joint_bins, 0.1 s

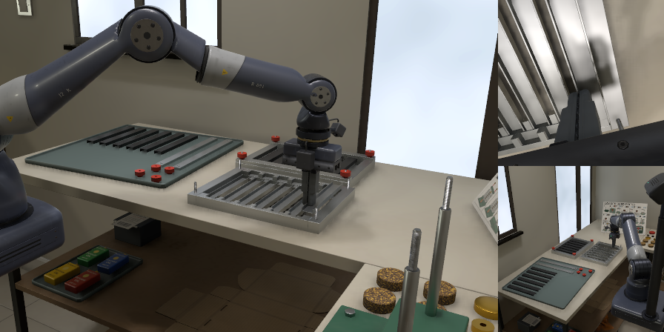R joints 53 66 38 0 76 -54, 443 -512 44, 0 0 -100, 1 -100 0, 1. Torso joints 511. Base. Camera -505 -889 445, 83 46 -31, 49 -87 1

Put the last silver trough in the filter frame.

128 127 129 128 128 128 0 128 128 128 128
